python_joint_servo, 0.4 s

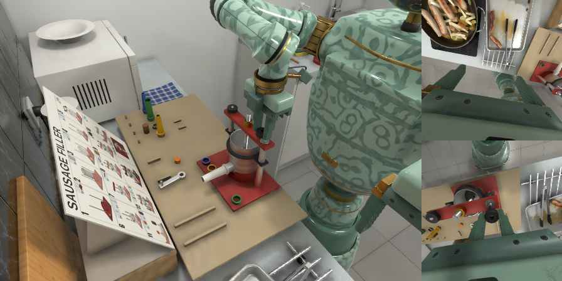R joints 116 23 -95 107 -104 107 -133, 386 -54 299, 0 0 -100, -3 100 0, 28. L joints 136 46 -115 81 162 -128 77, 477 324 412, 0 0 -100, 0 -100 0, 110. Torso joints 417. Base. Camera 741 335 730, -35 -65 -67, -88 48 -1
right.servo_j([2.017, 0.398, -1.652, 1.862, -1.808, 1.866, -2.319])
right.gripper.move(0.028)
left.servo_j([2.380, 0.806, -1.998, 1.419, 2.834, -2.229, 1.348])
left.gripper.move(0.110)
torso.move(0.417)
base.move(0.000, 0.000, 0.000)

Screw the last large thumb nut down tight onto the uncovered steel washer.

right.servo_j([2.014, 0.404, -1.647, 1.886, -1.809, 1.863, -2.298])
right.gripper.move(0.000)
